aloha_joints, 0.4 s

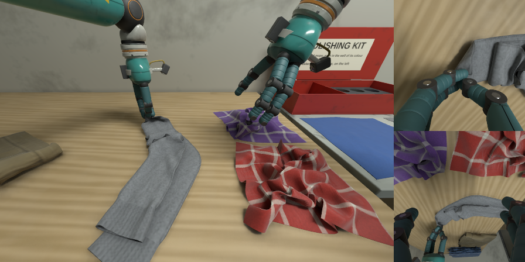R joints 62 49 -39 96 90 -84 -129, 484 -110 948, -1 47 -88, -100 0 1, 125, tips 0 -72 146, 12 71 146, -12 71 147. L joints 87 34 -77 54 -87 83 -115, 581 146 871, -7 -3 -100, -87 -48 7, 0, tips 0 1 145, 12 5 144, -12 -6 147. Torso joints 481. Base. Head 0 33. Camera 197 0 1056, 84 0 -54, 0 -100 0
[1.515, 0.601, -1.343, 0.940, -1.522, 1.449, -2.003, 0.00, 0.000, 0.001, 0.145, 0.012, 0.005, 0.144, -0.012, -0.006, 0.147, 1.080, 0.858, -0.684, 1.673, 1.566, -1.470, -2.253, 0.99, 0.000, -0.072, 0.146, 0.012, 0.071, 0.146, -0.012, 0.071, 0.147, 0.481, 0.000, 0.000, 0.000, 0.000, 0.576]

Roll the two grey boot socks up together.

[1.497, 0.533, -1.337, 0.768, -1.504, 1.448, -2.117, 0.00, 0.000, -0.028, 0.124, 0.012, 0.023, 0.132, -0.012, 0.020, 0.132, 1.080, 0.858, -0.684, 1.673, 1.566, -1.470, -2.253, 0.99, 0.000, -0.072, 0.145, 0.012, 0.071, 0.147, -0.012, 0.070, 0.147, 0.481, 0.000, 0.000, 0.000, 0.000, 0.576]
